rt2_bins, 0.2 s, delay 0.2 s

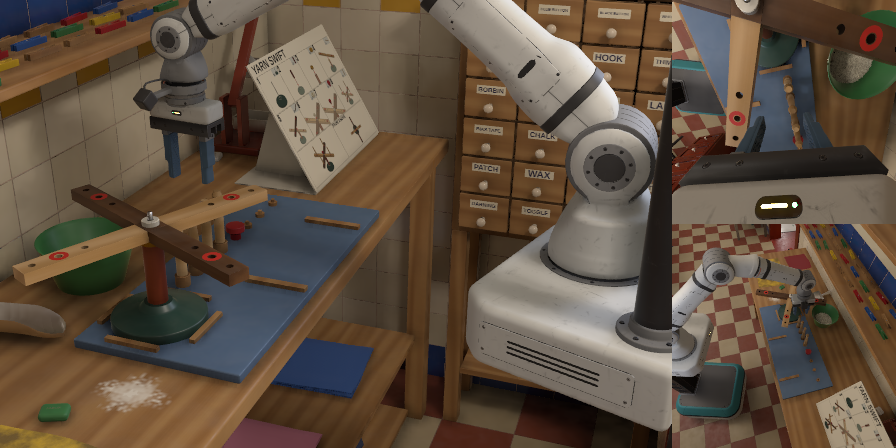R 666 216 1009, 0 0 -100, 98 19 0, 54. Base. Camera -373 1139 1539, 57 -71 -41, -78 -62 -1

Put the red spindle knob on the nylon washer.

0 141 96 118 129 129 123 130 128 128 128
